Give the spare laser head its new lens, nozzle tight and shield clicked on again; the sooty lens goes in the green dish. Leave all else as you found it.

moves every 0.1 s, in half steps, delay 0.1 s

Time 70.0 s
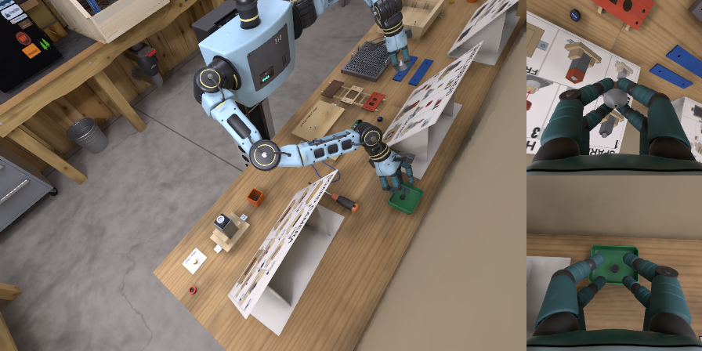C556 R576695359553576463443499418023t519480631i519519631m481520631r481480631e470654368 L600667469538591485521507598003t519511630i519492630m481493630r481509630e560621552

R420404566506478516500 Li505514493m505511495r506487494
R422404569506478516500 Li505514493m505511495r506487494
R424404571506478516500e484468474 Li505514493m505511495r506487494
R426404574506478513500e493466479 Li505514493m505511495r506487494
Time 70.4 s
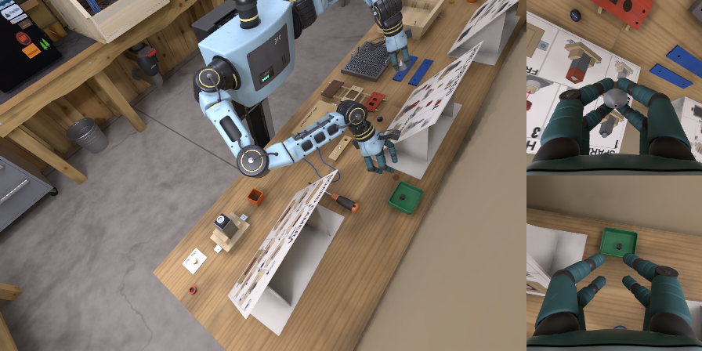C556 R563679370551581471454497411023t519480631i519519631m481520631r481480631e464650361 L599667469538591485521507598003t519511630i519492630m481493630r481509630e560620552

R427406578506478513500e503464485 Li505514493m505511495r506487494
R433410586506478513500 Li505514493m505511495r506487494
R444418593506478513500 Li505514493m505511495r506487494
R464438595506478513500 Li505514493m505511495r506487494
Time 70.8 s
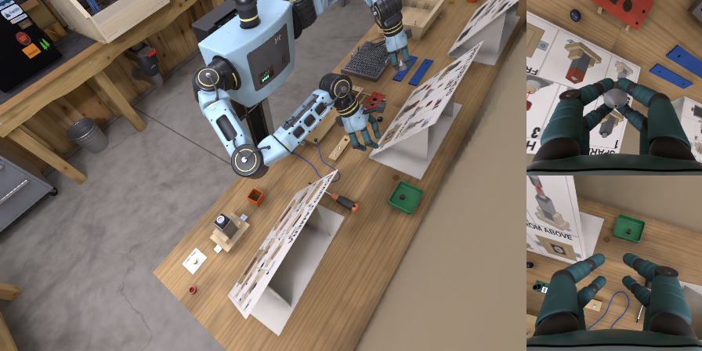C556 R551664383548585480466497406023t519480631i519519631m481520631r481480631e463645358 L599667469538591485521507598003t519511630i519492630m481493630r481509630e560620552

R487466594506480511500 Li505514493m505511495r506487494
R516506588506480511500 Li505514493m505511495r506487494
R535538577505482509500 Li505514493m505511495r506487494
R542554561505484506500 Li505514493m505511495r506487494
